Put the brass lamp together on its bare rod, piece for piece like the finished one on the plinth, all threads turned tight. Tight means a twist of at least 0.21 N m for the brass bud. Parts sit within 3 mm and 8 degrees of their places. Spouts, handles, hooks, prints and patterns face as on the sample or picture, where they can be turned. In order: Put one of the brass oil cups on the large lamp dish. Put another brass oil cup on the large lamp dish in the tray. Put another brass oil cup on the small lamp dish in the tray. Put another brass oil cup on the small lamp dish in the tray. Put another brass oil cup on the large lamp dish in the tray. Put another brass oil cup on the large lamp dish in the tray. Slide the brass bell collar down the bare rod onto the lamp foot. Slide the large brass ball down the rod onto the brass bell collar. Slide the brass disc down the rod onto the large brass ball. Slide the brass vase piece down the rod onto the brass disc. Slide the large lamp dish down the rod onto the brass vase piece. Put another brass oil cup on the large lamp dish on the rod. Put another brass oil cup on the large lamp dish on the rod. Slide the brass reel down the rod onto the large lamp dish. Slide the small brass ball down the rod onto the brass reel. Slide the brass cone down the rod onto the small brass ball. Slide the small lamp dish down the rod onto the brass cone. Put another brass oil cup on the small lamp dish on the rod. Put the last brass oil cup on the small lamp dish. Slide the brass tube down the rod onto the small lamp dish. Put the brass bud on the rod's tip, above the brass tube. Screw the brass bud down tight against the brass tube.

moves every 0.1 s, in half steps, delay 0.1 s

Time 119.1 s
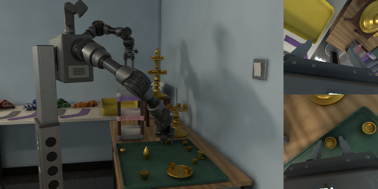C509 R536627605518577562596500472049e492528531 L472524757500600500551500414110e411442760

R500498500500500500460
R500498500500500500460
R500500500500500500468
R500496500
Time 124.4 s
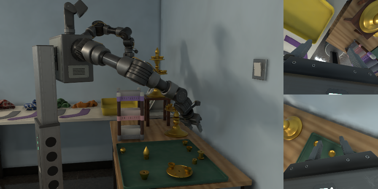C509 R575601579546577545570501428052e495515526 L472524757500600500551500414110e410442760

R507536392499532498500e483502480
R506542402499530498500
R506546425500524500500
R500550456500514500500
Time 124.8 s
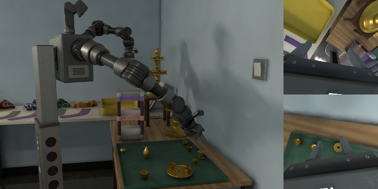C509 R577611556555577533551500414052e490518522 L472524757500600500551500414110e411442760

R501536484500506500500
R499516496
hold
hold
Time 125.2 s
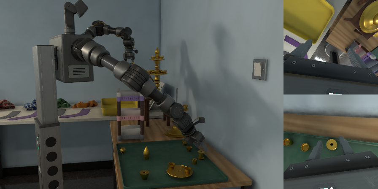C509 R577616553556577531548500412052e490521524 L472524757500600500551500414110e411442760

hold
hold
R499518502
R499534502
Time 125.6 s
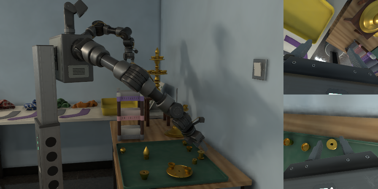C509 R577617554556577531548500412052e490522524 L472524757500600500551500414110e411442760

R499538502
R500528500
R500514500
hold
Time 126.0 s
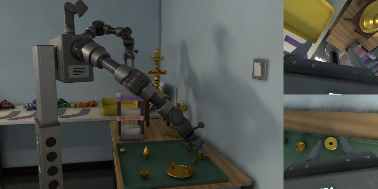C509 R577623554556577531548500413052e491527528 L472524757500600500551500414110e411442760

R498500499
R498500499500500500460
R500500500500500500460
R500498500500502500460
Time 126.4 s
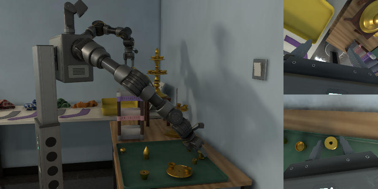C509 R577623554556577531548500413051e491527528 L472524757500600500551500414110e411442760

R500498500500500500460
R500498500500500500490
R500500500500500500490
R499496502500500500490
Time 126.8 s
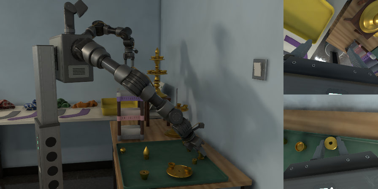C509 R577623554556577531548500412035e491527528 L472524757500600500551500414110e411442760

R499474504
R501448511500496500500
R499428531500488500500
R496418555500482500500
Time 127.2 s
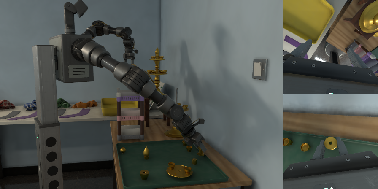C509 R577614557555577533551500414035e490520524 L472524757500600500551500414110e411442760

R496422578500476500500
R494434592500470500500
R493442602500466500500
R493446602500466500500
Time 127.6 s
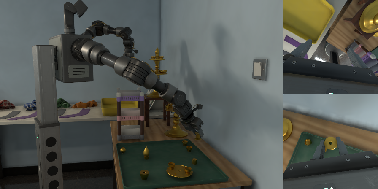C509 R576601572549577542565500424035e492514523 L472524757500600500551500414110e411442760

R491444600502470501500e525482522
R487440599502472501500e528480525
R486436596500472500500
R485436594500472500500
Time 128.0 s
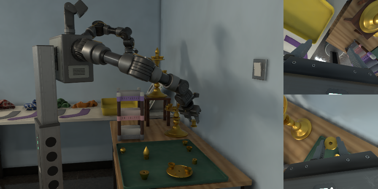C509 R574589594538577552580500440035e497510527 L472524757500600500551500414110e411442760

R483434591500474500500
R484434589500476500500
R484432589500478500500
R481430586500480500500
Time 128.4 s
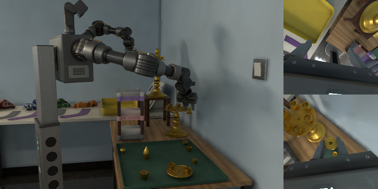C509 R570575613528577558590500457035e503507534 L472524757500600500551500414110e411442760

R478428587500480500500
R479428586500480500500e529472548
R479426584500482500500e529466550
R477426583500482500500e526464552
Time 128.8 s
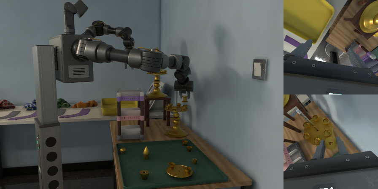C509 R566560631520577561595499470035e509502543 L472524757500600500551500414110e411442760

R474428580500484500500
R473428577500486500500
R473434576500488500500
R478448568499488502500
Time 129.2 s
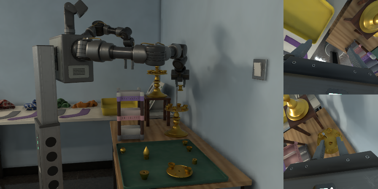C509 R560543650512577563598499482035e515494557 L472524757500600500551500414110e410442760

R483478549501492502500
R489500530502494501500
R495508511
R499504502
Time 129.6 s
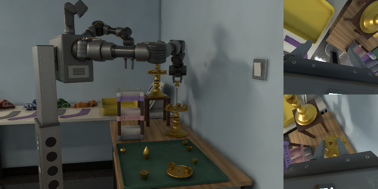C509 R558541658508577564599500487035e517493563 L472524758500600500551500414110e410442760

hold
hold
R498510501
R499524502
